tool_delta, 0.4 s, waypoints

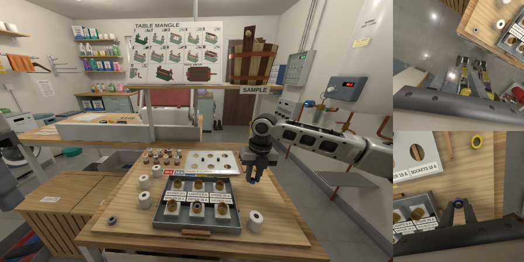R 206 349 372, 0 100 1, 100 0 -5, 22. L -287 159 123, -1 100 0, 98 1 19, 50. Base. Head -11 23. Camera 424, 0 40 92, 100 0 0

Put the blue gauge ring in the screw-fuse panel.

R444349480500500500478 L500500500
